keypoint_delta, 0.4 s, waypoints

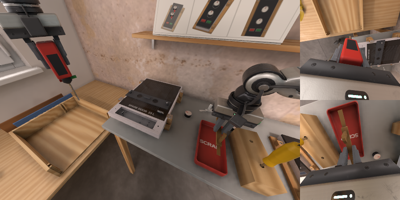R 261 324 215, 0 100 1, -89 -1 46, 15. L -302 116 326, 0 100 0, 76 0 65, 42. Base. Head 0 40. Camera 426, 0 64 76, 100 0 0

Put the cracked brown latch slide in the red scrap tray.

R501552502487500505512500491 L500499500493500493508500506 B500500500
